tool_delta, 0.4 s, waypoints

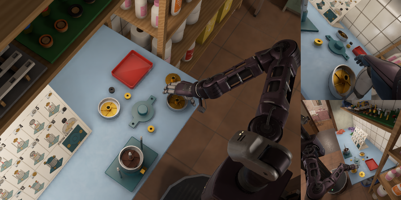R 126 1253 565, -8 100 3, -91 -9 40, 81, tips 13 -24 96, 18 106 93, 3 104 96, -11 103 94, -23 95 80. Base. Camera 1305, 1 91 41, 100 -1 0

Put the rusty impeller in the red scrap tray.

R502502498t500504502i500490507m500493505r500494504l499494503
